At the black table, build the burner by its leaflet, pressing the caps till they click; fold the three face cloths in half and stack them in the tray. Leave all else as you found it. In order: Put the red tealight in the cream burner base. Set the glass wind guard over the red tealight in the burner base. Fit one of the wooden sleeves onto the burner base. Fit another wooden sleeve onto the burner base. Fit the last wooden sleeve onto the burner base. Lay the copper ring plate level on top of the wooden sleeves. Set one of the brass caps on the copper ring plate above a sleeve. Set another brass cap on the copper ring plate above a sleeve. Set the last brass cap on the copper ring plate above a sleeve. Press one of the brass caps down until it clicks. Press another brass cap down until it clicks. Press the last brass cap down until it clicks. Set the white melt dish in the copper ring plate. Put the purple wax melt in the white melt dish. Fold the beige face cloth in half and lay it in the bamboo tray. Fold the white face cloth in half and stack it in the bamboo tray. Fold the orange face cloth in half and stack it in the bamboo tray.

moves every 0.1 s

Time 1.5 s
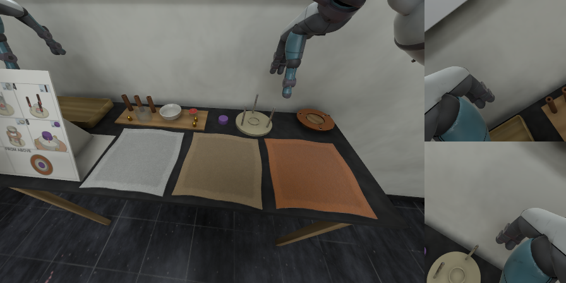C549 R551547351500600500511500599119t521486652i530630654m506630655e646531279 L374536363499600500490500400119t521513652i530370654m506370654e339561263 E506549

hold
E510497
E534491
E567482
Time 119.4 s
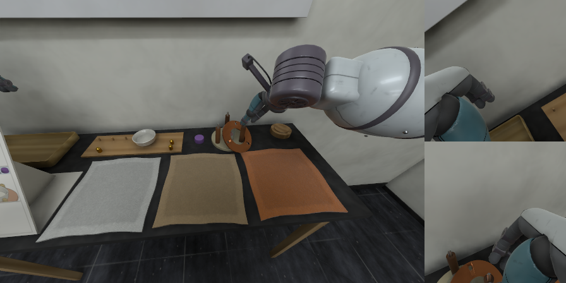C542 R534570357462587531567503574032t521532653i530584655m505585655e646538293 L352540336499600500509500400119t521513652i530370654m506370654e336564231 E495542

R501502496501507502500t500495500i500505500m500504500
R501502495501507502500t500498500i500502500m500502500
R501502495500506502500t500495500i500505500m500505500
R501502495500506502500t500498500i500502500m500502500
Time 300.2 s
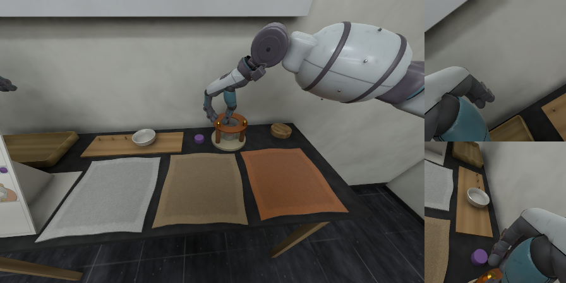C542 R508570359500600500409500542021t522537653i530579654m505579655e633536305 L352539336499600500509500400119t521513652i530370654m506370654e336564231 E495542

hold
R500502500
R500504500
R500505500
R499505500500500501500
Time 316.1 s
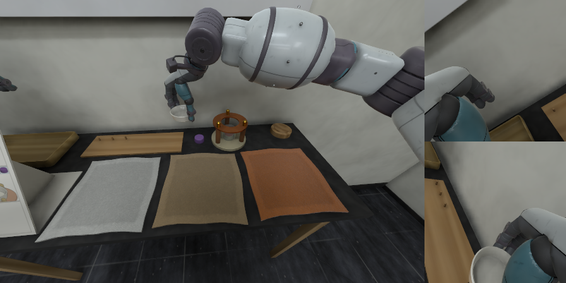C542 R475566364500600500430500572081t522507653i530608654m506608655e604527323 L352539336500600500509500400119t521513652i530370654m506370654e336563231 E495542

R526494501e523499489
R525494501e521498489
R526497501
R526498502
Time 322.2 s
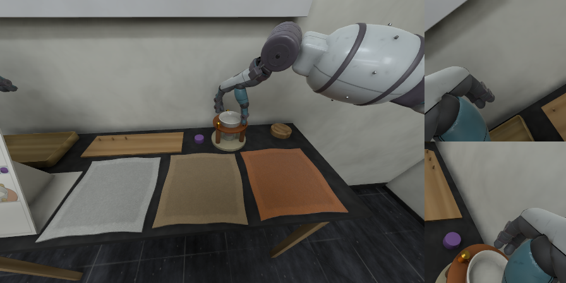C542 R519571368500600500430500572099t521498653i530618654m506617655e638535300 L352539336499600500509500400119t521513652i530370654m506370654e336564231 E495542

R497489500t500503500i500498500m500498500
R490494499t500506500i500494500m500495500
R482498499t500509500i500491500m500492500
R477500499t500511500i500490500m500490500e487496512
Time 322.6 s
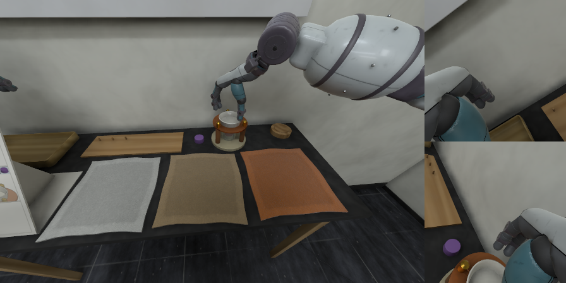C542 R516568367500600500430500572091t521502653i530613654m506614655e635533303 L352539336499600500509500400119t521513652i530370654m506370654e335564231 E495542

R476500499t500511500i500490500m500489500
R476500499t500511500i500489500m500489500
R477500499t500509500i500495500m500495500
R477500499t500503500i500495500m500495500
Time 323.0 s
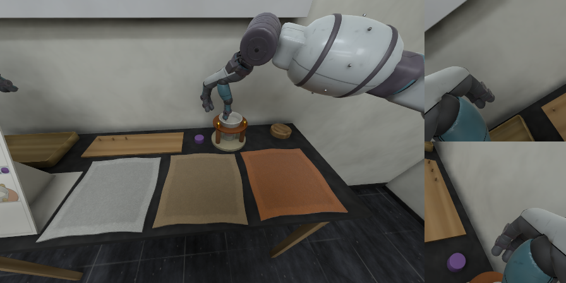C542 R504568367501600499430501572063t522517653i530599654m506600655e628532309 L352540336499600500509500400119t521513652i530370654m506370654e336564231 E495542

R476500498501501501500t500502500i500497500m500496500
R476501498t499500500i500498500m500499500e484495511
R477501498t500506500i500496500m500498500e483494511
R479502499t500502500i500499500m500499500
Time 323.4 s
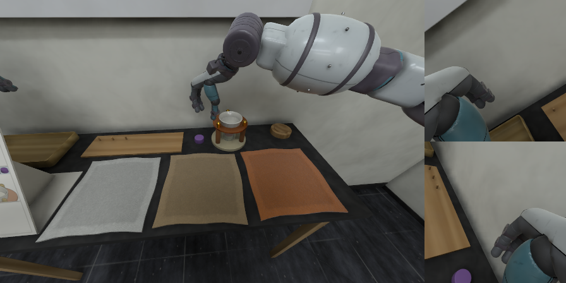C542 R494568366500600500431500572057t521519653i530596655m506598655e621531314 L352540336499600500509500400119t521513652i530370654m506370654e336564231 E495542

R482507499t500503500i500497500m500497500
R487513500t500499500i500501500m500499500
R491517500
R495521500m500501500
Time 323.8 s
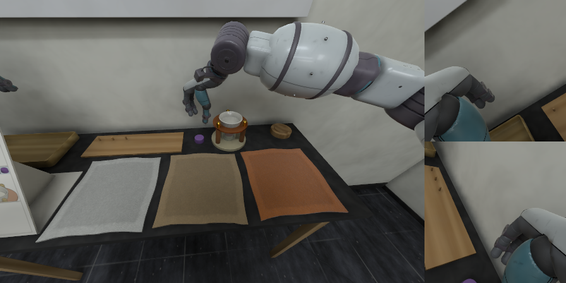C542 R488572366500600500431500572054t521521653i530595655m506595655e616533317 L352540336499600500509500400119t521513652i530370654m506370654e336564231 E495542

R496523500t500499500
R496523500
R496523500e499509501
R498524500e500509500
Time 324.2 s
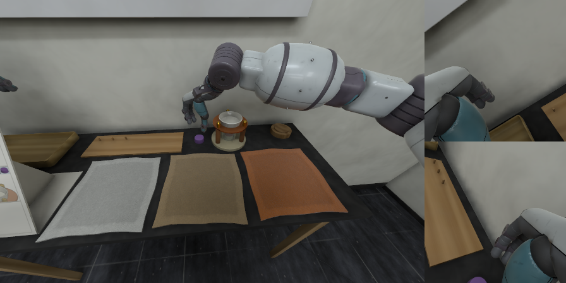C542 R486583366500600500431500572056t521520653i530596655m506596655e615538318 L352539336499600500509500400119t521513652i530370654m506370654e336564231 E495542

R500523500e501510499
R501520500
R502517500
R501512500
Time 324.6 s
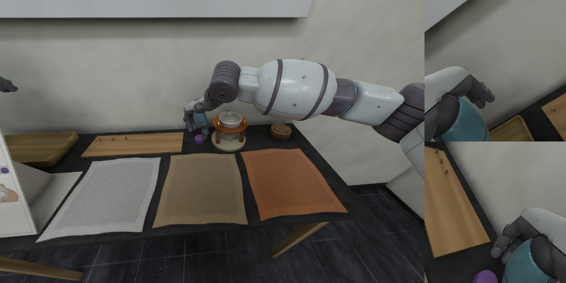C542 R486591366500600500431500572056t521520653i530596655m506596655e616543318 L352540336499600500509500400119t521513652i530370654m506370654e336564231 E495542

R501508500
R501504500
R500501500
hold
hold
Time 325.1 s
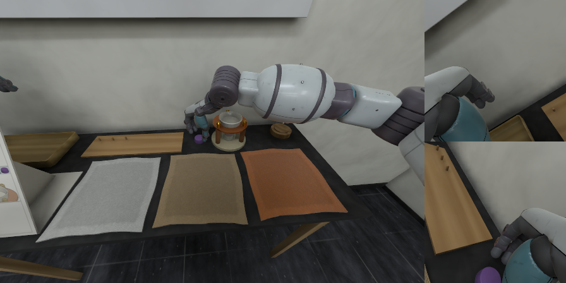C542 R486594366500600500431500572056t521520653i530596655m506596655e616544317 L352540336499600500509500400119t521513652i530370654m506370654e336564231 E495542

hold
R500502500
R500503500
R501505500
R501505500
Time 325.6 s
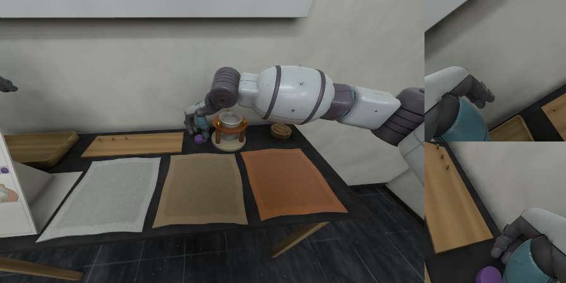C542 R486595366500600500431500572056t521520653i530596655m506596655e616545317 L352540336499600500509500400119t521513652i530370654m506370654e336564231 E495542

R500506500499499500500
R500506500
R500506500
R500505500
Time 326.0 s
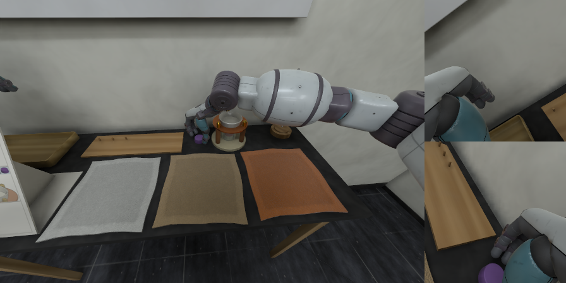C542 R487598366500600499430500572056t521520653i530596655m506596655e616546317 L352540336499600500509500400119t521513652i530370654m506370654e336564231 E495542

R500505500
R500504500
R500503500
hold
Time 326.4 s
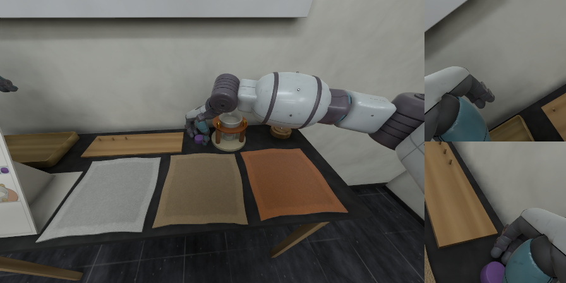C542 R487600366500600499430500572056t521520653i530596655m506596655e616547317 L352540336499600500509500400119t521513652i530370654m506370654e336564231 E495542

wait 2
Rt500503500i500497500m500496500
Rt500505500i500495500m500495500
Ri500495500m500495500
Rt500504500i500495500m500495500
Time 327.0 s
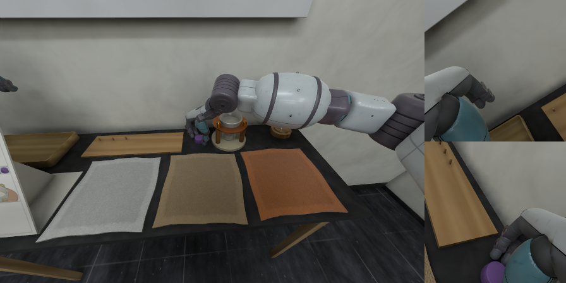C542 R487600366500600500430500572049t521523653i530592655m506592655e616547317 L352540336499600500509500400119t521513652i530370654m506370654e336564231 E495542

Rt500504500i500495500m500495500
Ri500495500m500495500
Rt500504500i500495500m500495500
Rt500504500i500495500m500495500
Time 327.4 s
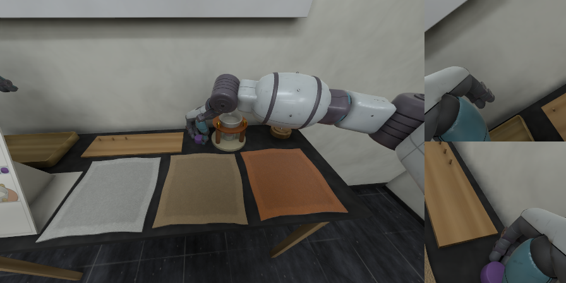C542 R487600366500600500430500572037t522528653i530586655m506585655e616547317 L352540336499600500509500400119t521513652i530370654m506370654e336564231 E495542

Rt500504500i500495500m500495500
Rt500501500i500499500m500499500
Rt500505499i500498499m500499499
Rt500509498i500496498m500498498
Ri500495499
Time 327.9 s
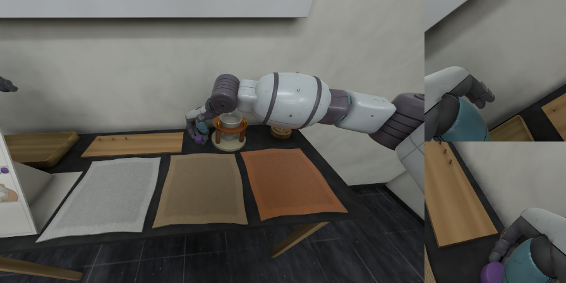C542 R487600366500600500430500572034t522529653i530584654m506584654e616547317 L352540336499600500509500400119t521513652i530370654m506370654e336564231 E495542

Rt500509498i500494499m500496499
hold
hold
R500495500t501508499
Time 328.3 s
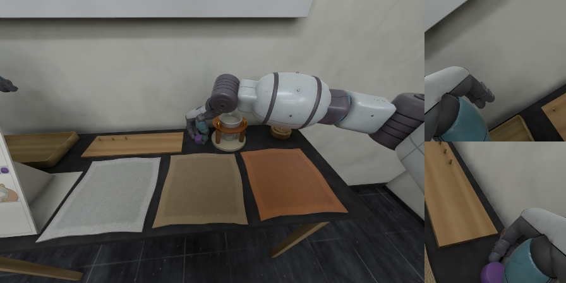C542 R487600366500600499430500572033t521530653i530583654m506583655e616547317 L352540336499600500509500400119t521513652i530370654m506370654e336564231 E495542

R500489500e500491501
R500482500
R499478500
R499476500
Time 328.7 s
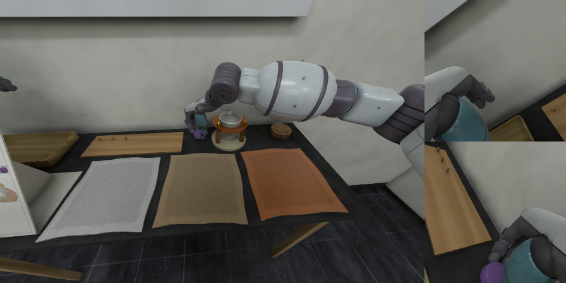C542 R486591366500600500430500572033t522529653i530583654m506583654e616543317 L352539336499600500509500400119t521513652i530370654m506370654e336564231 E495542

R499477500
R499476500
R499476500e498485501
R499477500e498484501
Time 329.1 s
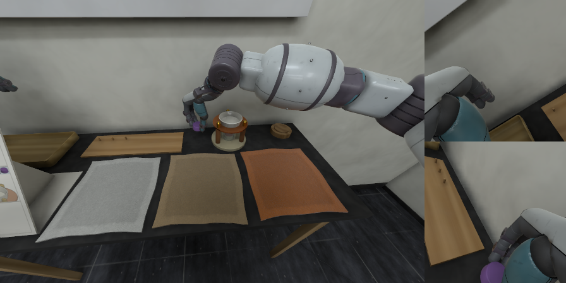C542 R486582366500600500430500572033t522529653i530583654m506583654e615538318 L352539336499600500509500400119t521513652i530370654m506370654e336564231 E495542

R500477500
R504478500
R508478500
R511481501
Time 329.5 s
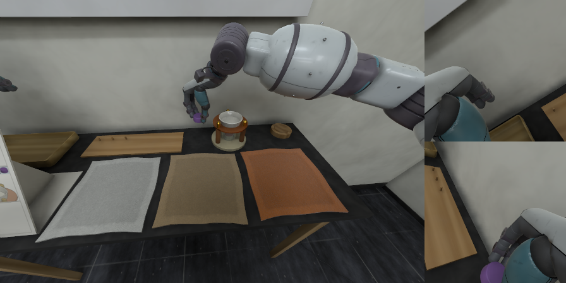C542 R488572366500600500430500572033t522529653i530583654m506583654e616533317 L352539336500600500509500400119t521513652i530370654m506370654e336564231 E495542

R514484501
R518489501
R521494501500500499500e515496490
R523497502e516497489
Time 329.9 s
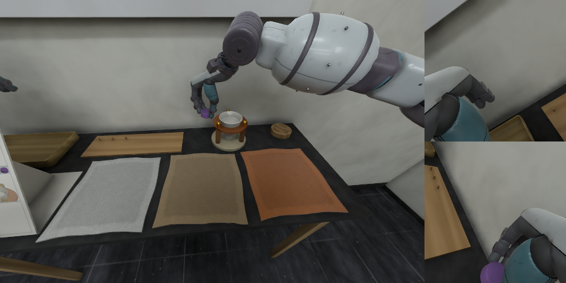C542 R495568367500600500430500572033t522529653i530583654m506583654e621531314 L352539336500600500509500400119t521513652i530370654m506370654e336564231 E495542

R524499502e519499487
R523501502500500500500
R523500502
R524500501
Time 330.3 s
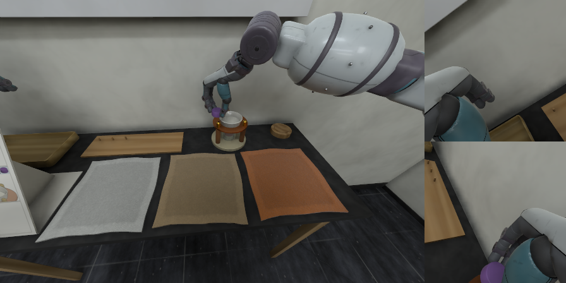C542 R507567368500600500430500572033t522529653i530583654m506583654e629532308 L352539336500600500509500400119t521513652i530370654m506370654e336564231 E495542

R524500501
R524500502
R522500502
R517503501e512499489
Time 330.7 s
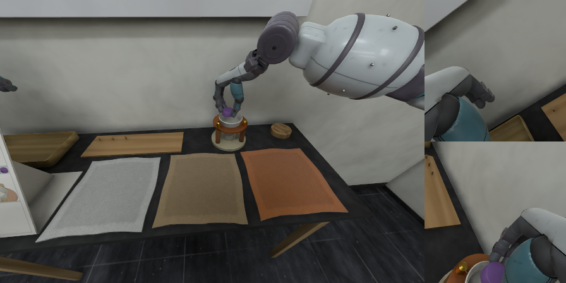C542 R515567368500600500430500572033t522529653i530583654m506583654e636533303 L352539336500600500509500400119t521513652i530370654m506370654e336564231 E495542

R512506501
R505507500
R501507500
R500504500
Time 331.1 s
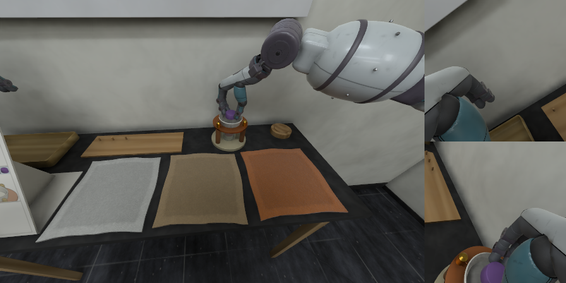C542 R519570368500600500430500572033t522529653i530583654m506583654e638534300 L352540336500600500509500400119t521513652i530370654m506370654e336564231 E495542

hold
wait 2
R500501501
R500502501
R500503500
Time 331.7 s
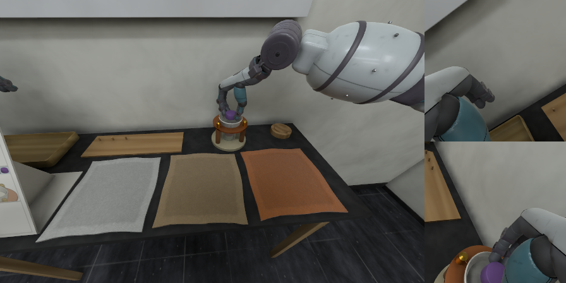C542 R519571368500600500430500572033t522529653i530583654m506583654e638534300 L352540336499600500509500400119t521513652i530370654m506370654e336564231 E495542

R500504499
R500505500
R500505500
R500505500
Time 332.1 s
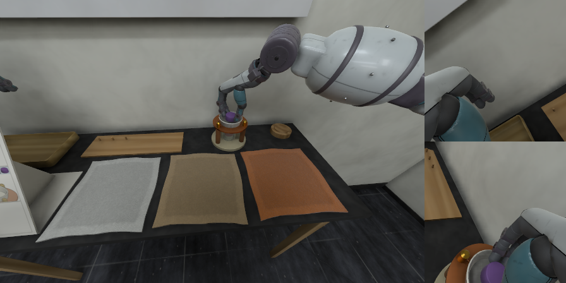C542 R519573368500600500430500572033t522529653i530583654m506583654e638535300 L352539336499600500509500400119t521513652i530370654m506370654e336564231 E495542

R500500500
hold
hold
hold
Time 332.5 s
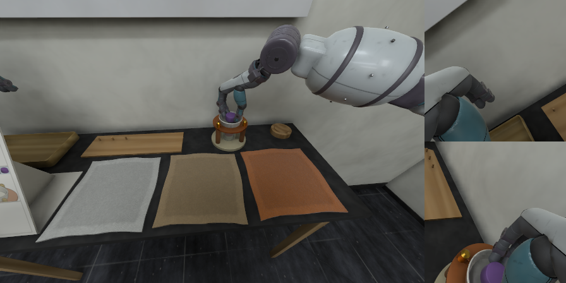C542 R519573368500600500430500572033t522529653i530583654m506583654e638535300 L352539336499600500509500400119t521513652i530370654m506370654e336564231 E495542

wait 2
Rt500509498i499496499m501498499
Rt500504500i500498500m500499500
Rt500499500i501500500m499500500
Ri501500500m500501500
Rt500499500i500501500m500501500
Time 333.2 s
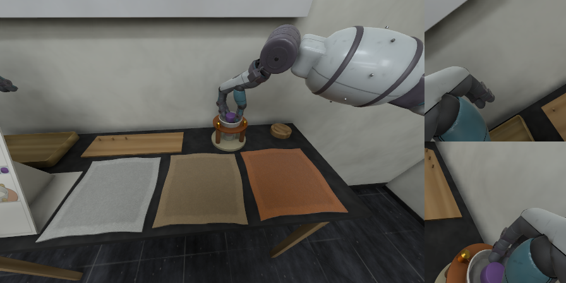C542 R519573368500600500430500572035t522528654i531584655m505583655e638535300 L352539336499600500509500400119t521513652i530370654m506370654e336564231 E495542

Rt500499500i499501500m500502500
Rt500498500i499502500m500502500
Rt500497500i500502500m500503500
Rm500503500
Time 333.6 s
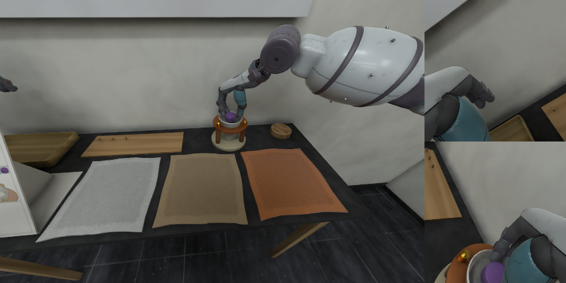C542 R519573368500600500430500572037t522528653i530586655m505584654e638535300 L352540336499600500509500400119t521513652i530370654m506370654e336564231 E495542

Rt500496500m500504501
Rm500504501
hold
Rt500495500m500504501
hold
Rm500504501
Rt501495501
R500500500t501495501m500504501
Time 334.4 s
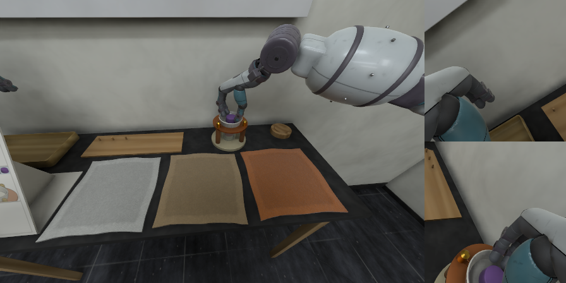C542 R519573368500600500430500572039t522527653i530586655m506586654e638535300 L352540336499600500509500400119t521513652i530370654m506370654e336564231 E495542

R500498500
R500495500t501495501
R500493500m500503501
R500490500m500500501
